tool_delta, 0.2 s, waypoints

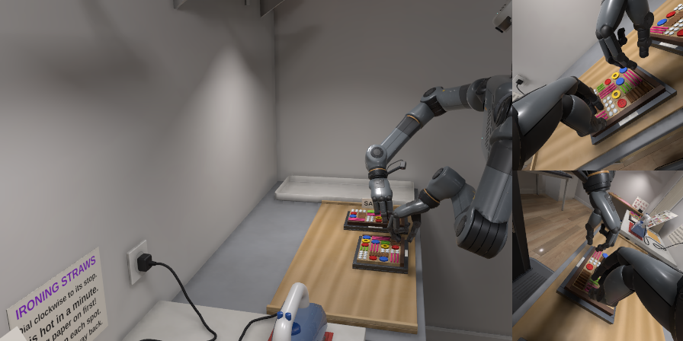R 427 600 1567, 15 99 -8, -24 -4 -97, 16, tips 17 31 124, 25 63 125, 6 63 125, -13 40 67. L 440 610 1427, -4 100 -1, 96 4 -29, 16, tips 16 -30 124, 25 -63 124, 6 -63 125, -13 -41 64. Base. Camera 709, -1 26 97, 100 3 0

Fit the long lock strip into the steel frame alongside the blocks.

R500500500500500500499t500500500i500500500m500500500r500500500 L500499493500500500499t500500500i500500500m500501500r500500501 B500500500
